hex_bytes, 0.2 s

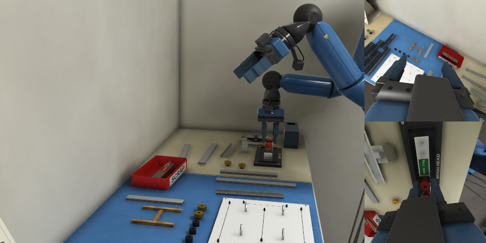R 332 419 1613, 0 100 0, 99 0 -11, 31. L 166 125 1174, -74 66 -10, -13 0 99, 94. Base. Camera 497, 0 21 98, 100 0 0

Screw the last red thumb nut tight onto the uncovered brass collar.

7FE7FD7F7804808273AC9800800800800800800011800800800
